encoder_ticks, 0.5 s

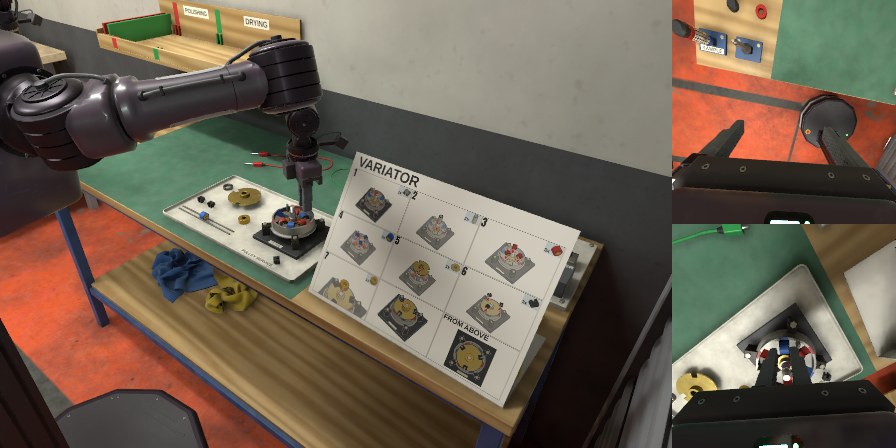R joints 105 48 -120 90 -71 9 -13, 516 -299 88, 0 -1 -100, -59 -80 1, 17. L joints 8 129 -9 114 -74 36 113, 360 452 281, 0 0 -100, 0 -100 0, 110. Torso joints 717. Base. Camera -254 -843 661, 71 43 -56, 52 -86 0
3239,2598,679,3074,1241,2156,1904,17,2143,3517,1945,3341,1211,2452,3331,110,717,0,0,2048

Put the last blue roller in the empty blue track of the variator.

3254,2543,720,3184,1218,2145,1965,24,2141,3517,1946,3340,1211,2452,3331,110,717,0,0,2048
